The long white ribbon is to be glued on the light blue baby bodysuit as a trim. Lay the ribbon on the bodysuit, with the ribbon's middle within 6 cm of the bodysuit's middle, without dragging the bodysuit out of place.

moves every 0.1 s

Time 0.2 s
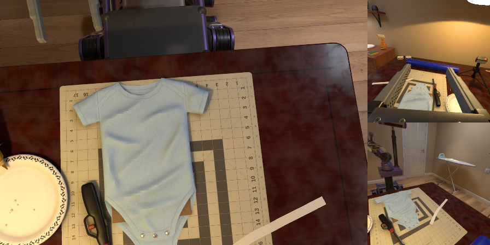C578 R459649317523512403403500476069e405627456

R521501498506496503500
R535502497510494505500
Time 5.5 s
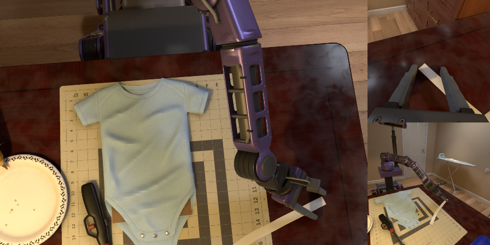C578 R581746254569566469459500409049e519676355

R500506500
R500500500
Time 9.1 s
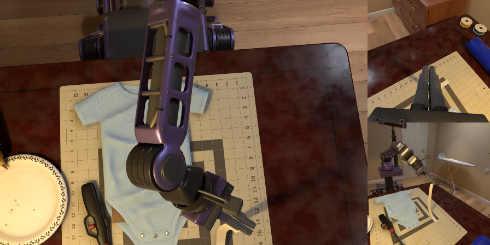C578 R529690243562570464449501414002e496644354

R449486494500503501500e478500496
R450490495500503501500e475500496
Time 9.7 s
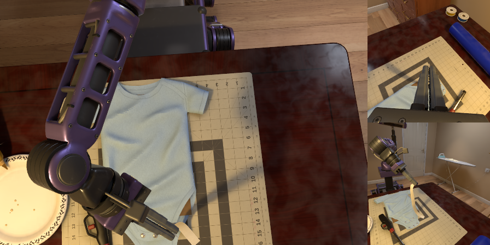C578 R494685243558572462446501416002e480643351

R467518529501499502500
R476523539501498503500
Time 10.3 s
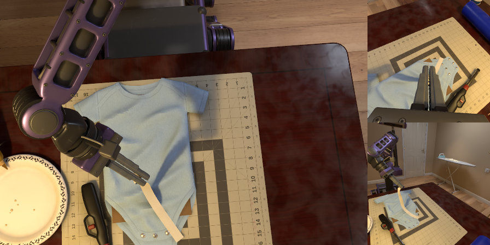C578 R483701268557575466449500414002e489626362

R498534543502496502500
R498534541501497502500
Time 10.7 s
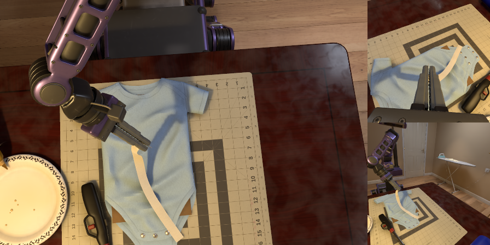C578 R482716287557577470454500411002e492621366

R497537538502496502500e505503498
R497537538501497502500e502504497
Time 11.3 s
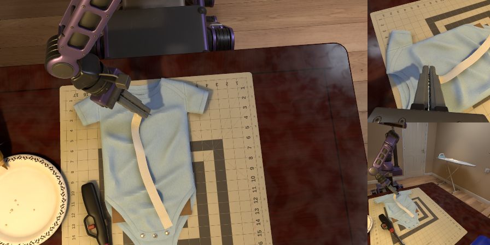C578 R481737309556579476460500408002e492624364

R498515515
R499511510501499500500
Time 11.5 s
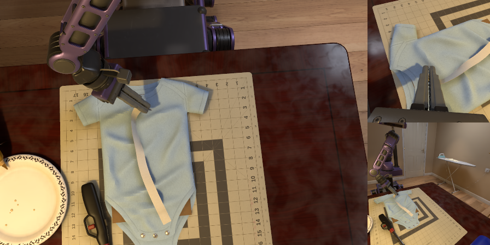C578 R480741313556579476461500408002e492625363

R500505505
hold
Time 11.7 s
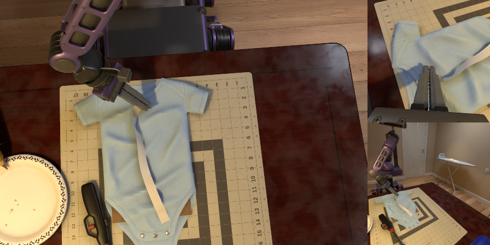C578 R480742314557579477462501408002e491626362

hold
hold
R500500500500500500526
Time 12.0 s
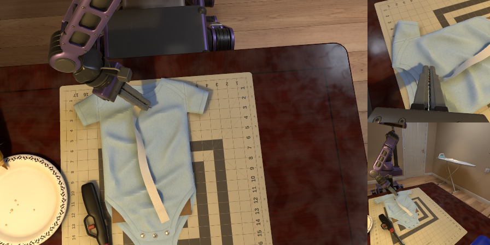C578 R480742314557579477462501408002e491626362

hold
hold
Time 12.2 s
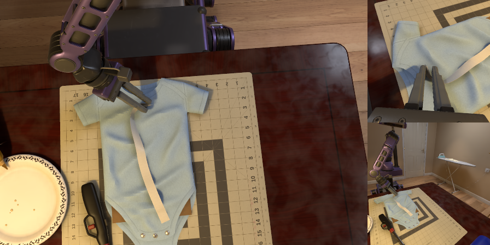C578 R480742314557579477462501408020e491626362

hold
R500498500
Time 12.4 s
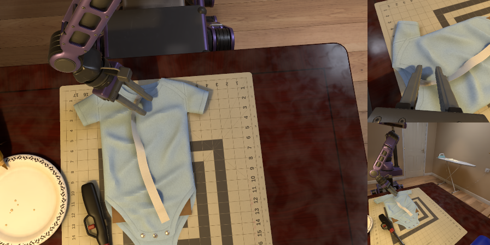C578 R480742314557579477462501408028e491626362

R500491500
R499482500499500501522
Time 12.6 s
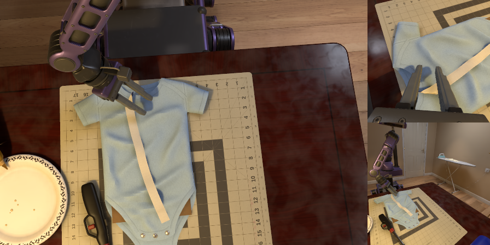C578 R480741314557579477462501408028e491624363

R495470502e502481516
R491459504500500500540e500477520
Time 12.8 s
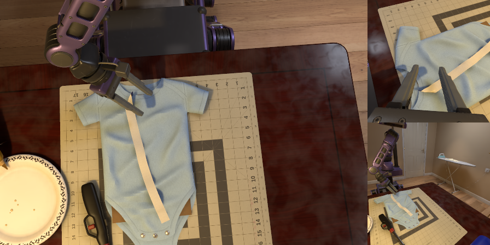C578 R479734314556580476462499408049e492620367

R485454506500500500530e495475522
R480457508e491477521
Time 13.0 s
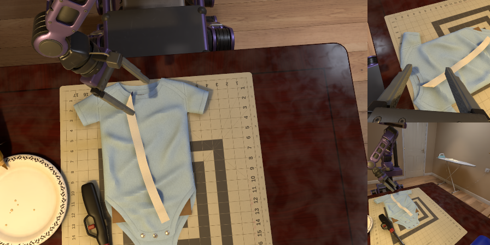C578 R476724316556579476461499408078e491614372

R480465508e491483517
R483473506
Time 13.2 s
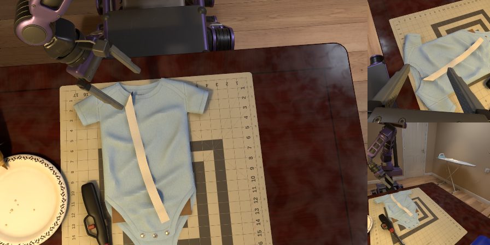C578 R472716318556580476461499408079e489610376

R490486504
R497496501
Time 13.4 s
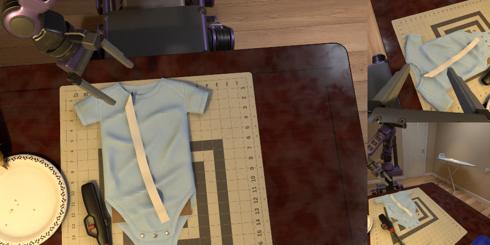C578 R469712319556579476461499408079e488608378

hold
hold
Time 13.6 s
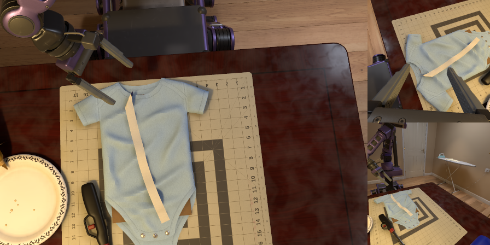C578 R469712318556580476461499408079e488608378

hold
hold
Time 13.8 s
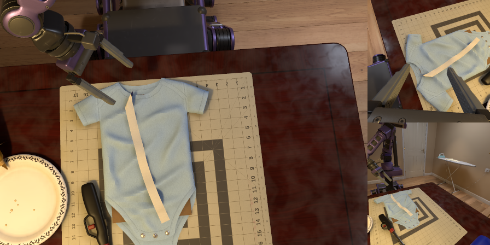C578 R469712318556580476462499408079e488609378

hold
hold
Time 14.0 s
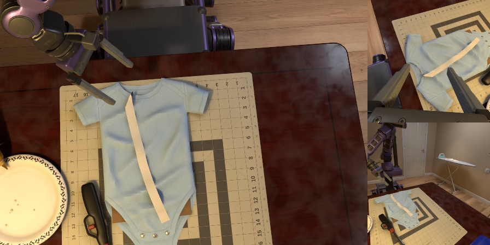C578 R469712318556579476462499408079e488609378

hold
hold
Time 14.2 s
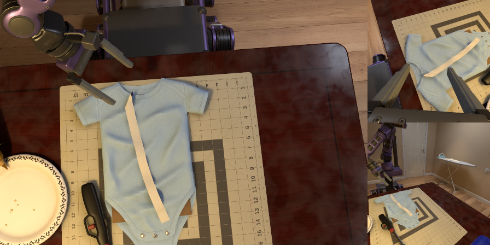C578 R469712318556579476462499408079e488609378

done
